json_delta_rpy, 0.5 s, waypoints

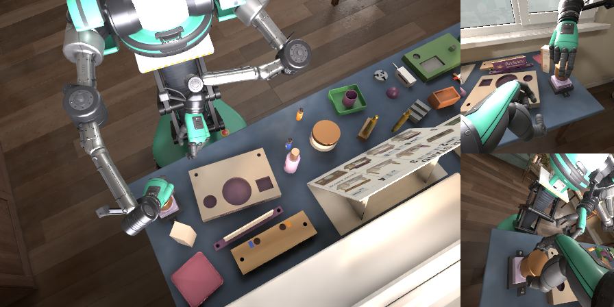R 562 -175 95, 0 0 -100, -93 38 0, 51, tips 15 13 124, 24 79 125, 6 80 125, -10 43 56, -22 41 51. L 427 -68 86, 12 -52 -84, -98 -21 -1, 16, tips 17 -25 106, 17 -68 107, 6 -44 74, -10 -40 66, -22 -39 59. Base. Camera 902 -12 1026, -40 8 -91, 30 95 -5

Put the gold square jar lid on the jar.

{"right": {"position": {"x": 0.3, "y": -0.5, "z": -21.4}, "rotation": {"roll": 0.0, "pitch": -0.1, "yaw": 0.0}, "grip": 0.38, "thumb": {"thumb_x": 1.5, "thumb_y": 21.0, "thumb_z": -3.1}, "index": {"index_x": -1.2, "index_y": -9.4, "index_z": -1.3}, "middle": {"middle_x": -0.4, "middle_y": -11.0, "middle_z": -2.2}, "ring": {"ring_x": -0.1, "ring_y": 0.2, "ring_z": -0.2}, "little": {"little_x": 0.7, "little_y": -0.9, "little_z": 0.7}}, "left": {"position": {"x": -0.8, "y": -0.6, "z": -0.3}, "rotation": {"roll": 0.1, "pitch": 0.1, "yaw": -0.1}, "thumb": {"thumb_x": 0.0, "thumb_y": 0.1, "thumb_z": -0.3}, "index": {"index_x": -0.2, "index_y": 0.5, "index_z": 0.0}, "middle": {"middle_x": 0.1, "middle_y": 0.0, "middle_z": 0.2}, "ring": {"ring_x": -0.1, "ring_y": 0.1, "ring_z": 0.2}, "little": {"little_x": 0.3, "little_y": 0.0, "little_z": 0.1}}, "base": {"forward": 0.1, "left": -0.1, "turn_left": 0.0}}
